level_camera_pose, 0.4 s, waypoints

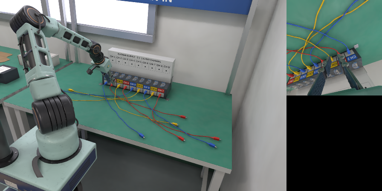R -166 595 1182, 26 87 43, -85 -1 53, 26. Base. Camera 674, 3 50 86, 100 -6 0
R458649546526587543415499553026 B500500500

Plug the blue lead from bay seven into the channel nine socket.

R488645519540587529442500581026
